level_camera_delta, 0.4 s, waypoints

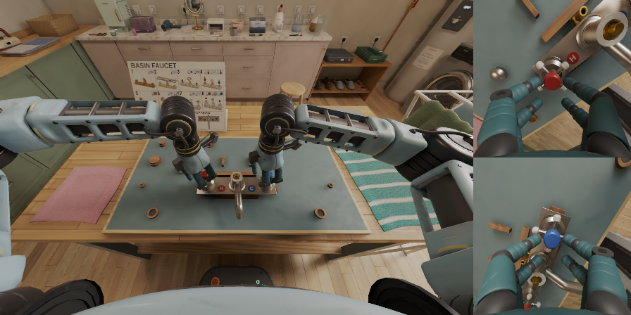R 84 416 263, 1 100 0, 32 0 -95, 31, tips 18 -24 131, 19 23 131, -19 23 131, -19 -24 131. L -114 416 255, 0 100 0, 74 0 -67, 31, tips 18 24 131, 19 -24 131, -19 -23 131, -19 23 131. Base. Head 0 51. Camera 535, 0 78 63, 100 0 0

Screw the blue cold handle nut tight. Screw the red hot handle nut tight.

R515500488500378501501t500500500i500501500m500500500r500500500 L518500496500383500500t500500500i500500500m500501500r500500500 B500500500
